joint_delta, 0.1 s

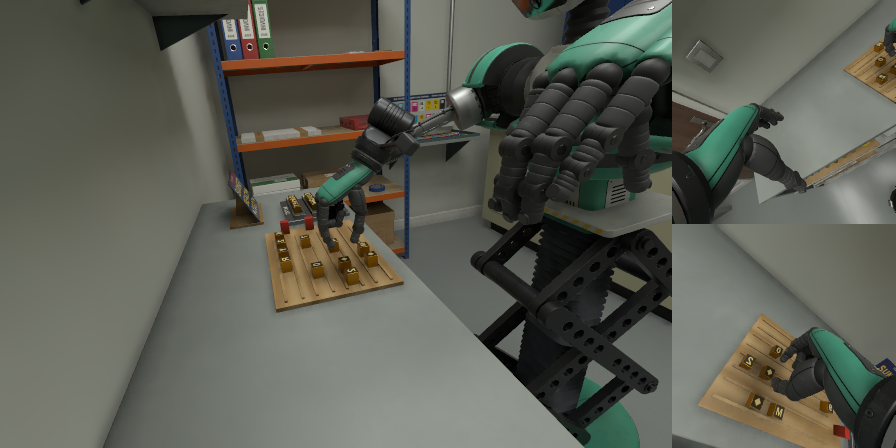R joints 73 17 -68 100 33 -93 65, 526 39 72, 0 0 -100, 100 5 0, 16, tips 15 25 124, 16 69 126, 6 44 74, -10 40 66, -21 39 60. L joints 79 102 -46 129 91 -75 31, 402 361 234, 0 0 -100, -100 0 0, 96, tips 15 12 123, 21 -106 124, 4 -106 125, -12 -107 122, -28 -104 102. Torso joints 235. Camera 623 563 317, -15 -91 -37, -98 19 -8

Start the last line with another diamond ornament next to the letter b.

R494497495496492508503499t500500500i500500500m500500500r500500500l500500500 L500501500500500501500500
